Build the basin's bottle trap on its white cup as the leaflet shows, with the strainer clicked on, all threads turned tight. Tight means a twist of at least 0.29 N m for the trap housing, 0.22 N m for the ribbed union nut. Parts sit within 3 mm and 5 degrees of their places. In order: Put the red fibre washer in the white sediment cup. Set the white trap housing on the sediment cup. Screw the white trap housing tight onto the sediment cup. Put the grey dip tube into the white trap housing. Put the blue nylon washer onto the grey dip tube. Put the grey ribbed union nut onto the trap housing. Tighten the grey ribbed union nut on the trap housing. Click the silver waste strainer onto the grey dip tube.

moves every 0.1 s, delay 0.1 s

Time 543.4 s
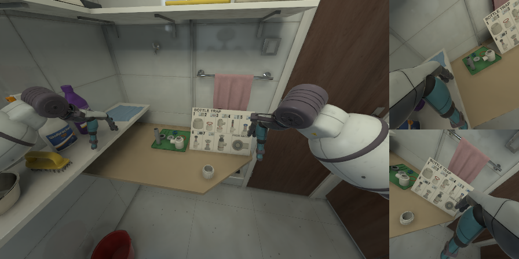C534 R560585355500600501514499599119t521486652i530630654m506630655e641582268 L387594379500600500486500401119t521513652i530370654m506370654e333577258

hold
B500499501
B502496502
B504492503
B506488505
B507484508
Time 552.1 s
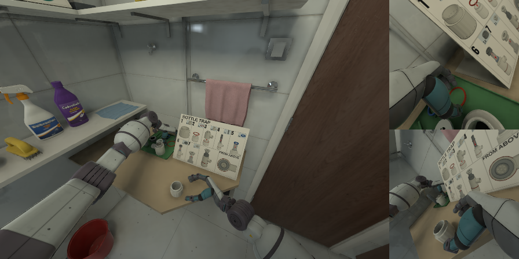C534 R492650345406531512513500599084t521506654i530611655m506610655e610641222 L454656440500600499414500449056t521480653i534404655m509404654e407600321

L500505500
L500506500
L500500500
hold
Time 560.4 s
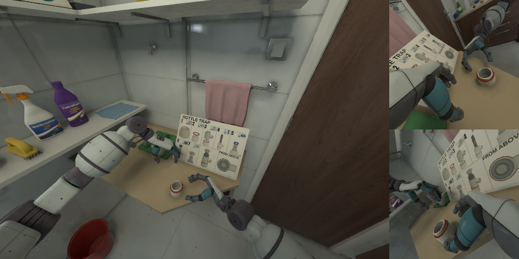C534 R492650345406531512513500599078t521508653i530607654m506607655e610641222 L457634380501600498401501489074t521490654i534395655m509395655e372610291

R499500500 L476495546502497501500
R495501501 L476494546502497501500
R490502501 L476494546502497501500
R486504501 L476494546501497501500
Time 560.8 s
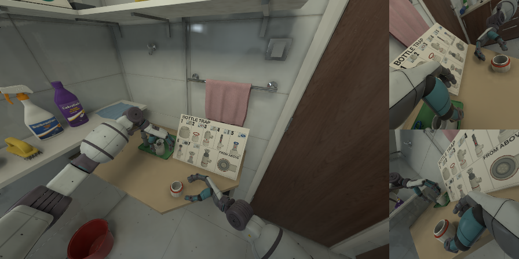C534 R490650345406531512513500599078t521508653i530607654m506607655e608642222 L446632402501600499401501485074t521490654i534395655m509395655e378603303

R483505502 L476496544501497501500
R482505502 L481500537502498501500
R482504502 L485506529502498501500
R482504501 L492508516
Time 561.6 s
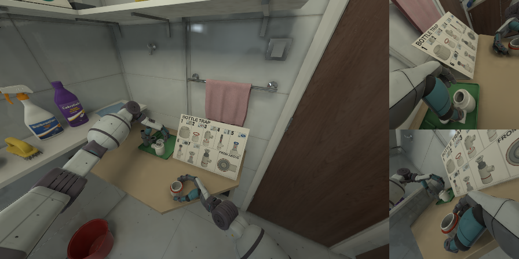C534 R477654347406531512512500599078t521508653i530607654m506607655e595648223 L437634420501600500402501481074t521490654i534395655m509395655e386598313

hold
hold
hold
Rt500505500i500496500m500496500 L502511498
R499501500500500499500t500506500i500494500m500495500 L503522496
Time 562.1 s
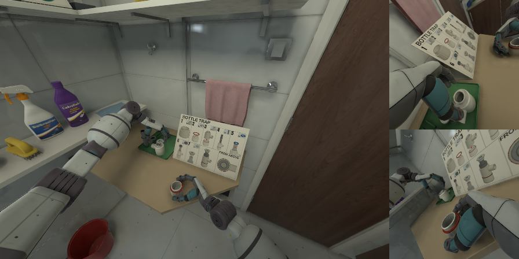C534 R476654347406530512513500599078t521508653i530607654m506607655e593649223 L437634420500600500402500481074t521490654i534395655m509395655e386598312

Rt500506500i500494500m500495500 L502528497
Rt500505500i500494500m500495500 L500523500
Rt500505500i500495500m500495500 L500515500
Ri500495501m500495500
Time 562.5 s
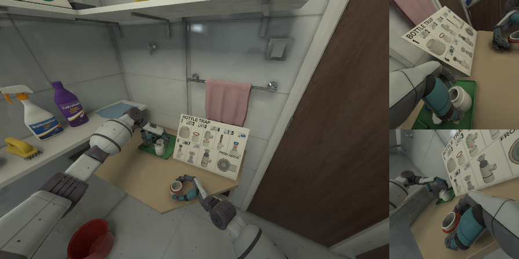C534 R476654347406531512513500599065t522515653i530600654m506601655e593649223 L438644418500600500402500481074t521490654i534395655m509395655e387602310

R500500500t500499501i500500501m500495500
Rt500512499i500493499m500497499
Rt501527496i500485497m500493498 Lt500499500m500502500
R500501500t503538492i500478495m500490497 Lt500496500i500503500m500505500
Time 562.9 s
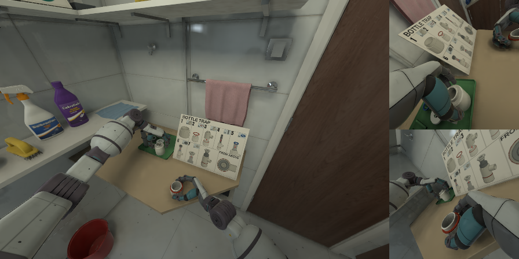C534 R475654347406531512513500599060t522517653i530596655m506598654e593649223 L438645418500600500402500481074t521490654i534395655m509395655e387602310

R500502500t503535493 Lm500505500
Rt503537492i499477495m500487497 Lt500496500i500504500m500505500
R500503500 Lt500496500i500504500m500505500
R500504500500499500500 Li500504500m500505500
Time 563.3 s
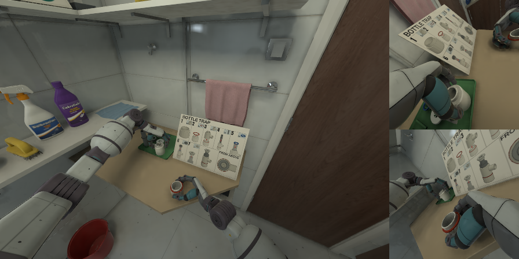C534 R475654347406531512513500599058t522518653i530596654m506597654e593649224 L438645418500600500402500481065t521485654i534398655m509401655e387602310

Lt500496500i500505500m500505500
Lt500501500i500505500m501500500
R500504500 Li500506500m500499500
Li500506500
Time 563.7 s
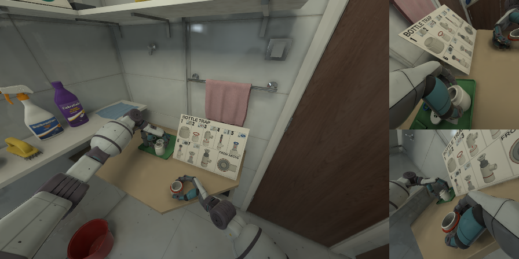C534 R475654347406531511512499599058t523518653i530596654m506597654e594649225 L438645419500600500402500481060t521484654i534404655m509404655e387602310

Lt501492499i499503499m500505499
Lt502477497i499508498m500511497
Rt501536492i500477496 L500495500t503465494i498514497m499516496
L501488498t503464492i498517496m499516495
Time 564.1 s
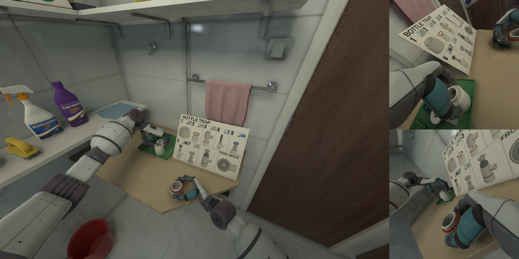C534 R475654347406531511512499599058t523518653i530596654m506597654e594649225 L438645418500600500402500481056t522483653i534406655m509405654e387602310

L508485486500498500500t502463492i498519496m500519495
L515486472500496500500
L520490461500494500500
L522493457500494500500
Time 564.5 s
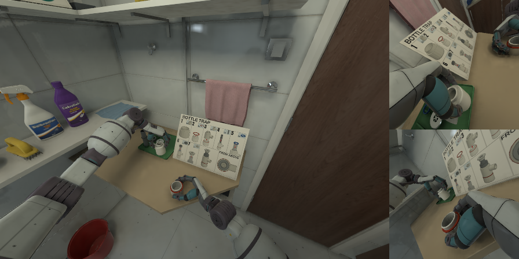C534 R475654347406531511512499599058t523518653i531596654m506597654e594649224 L441640412500600500402500478055t521482653i534406654m509406654e382604306

L524496454499494499500e478511471
L525495454499494499500
Rt500537492 L524493454499494499500
L524493454499494499500
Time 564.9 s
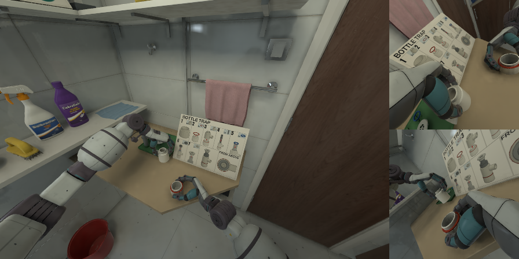C534 R475654347406531511512499599058t523518653i531596654m506597654e594649225 L451637394499600501405500469055t521482653i534407654m509406654e373609294

L523491455499494499500
L523490456499495499500
L523489456499495499500
L524490455499494499500
